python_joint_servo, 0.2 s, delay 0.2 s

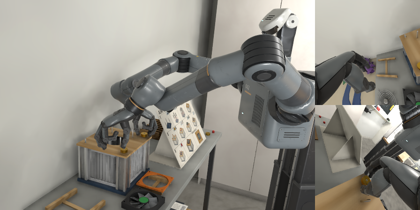R joints 87 54 -88 86 125 -103 -135, 518 -195 197, 0 1 -100, -100 -6 0, 34, tips 17 21 124, 26 72 125, 6 72 125, -13 41 65. L joints 119 60 -123 111 70 -43 84, 640 119 283, 0 0 -100, -100 2 0, 44, tips 17 -16 124, 26 -77 125, 6 -77 124, -13 -40 67. Torso joints 747. Base. Camera 618 1022 697, -12 -95 -29, -99 11 6
right.servo_j([1.521, 0.938, -1.542, 1.504, 2.188, -1.801, -2.364])
right.gripper.move(0.034)
right.move_thumb(0.017, 0.021, 0.124)
right.move_index(0.026, 0.072, 0.125)
right.move_middle(0.006, 0.072, 0.125)
right.move_ring(-0.013, 0.041, 0.065)
left.servo_j([2.072, 1.055, -2.143, 1.942, 1.223, -0.755, 1.474])
left.gripper.move(0.044)
left.move_thumb(0.017, -0.016, 0.124)
left.move_index(0.026, -0.077, 0.125)
left.move_middle(0.006, -0.077, 0.124)
left.move_ring(-0.013, -0.040, 0.067)
torso.move(0.747)
base.move(0.000, 0.000, 0.000)

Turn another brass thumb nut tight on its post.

right.servo_j([1.565, 0.903, -1.611, 1.715, 1.856, -1.885, -2.887])
right.move_ring(-0.013, 0.040, 0.066)
left.servo_j([2.073, 1.055, -2.143, 1.941, 1.225, -0.755, 1.473])
